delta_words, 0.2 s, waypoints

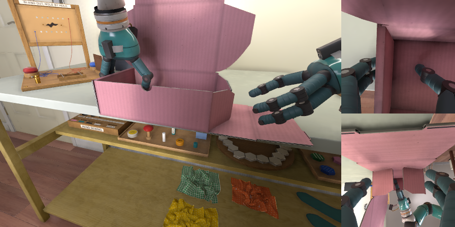R 172 111 289, -80 54 26, -32 -1 -95, 97, tips 0 -58 146, 12 57 147, -12 56 147. L -105 124 404, 4 95 30, 95 6 -31, 57, tips 0 39 145, 12 -35 147, -12 -35 146. Base. Head 17 25. Camera 936, 0 43 90, 100 0 0

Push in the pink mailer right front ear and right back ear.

R right 1 open 3t500499500i500502500m500502500 L right 1 up 1 near 4 tipnear 1 tipleft 1 open 5t500502500i500495500m500495500 B500500500 E499500
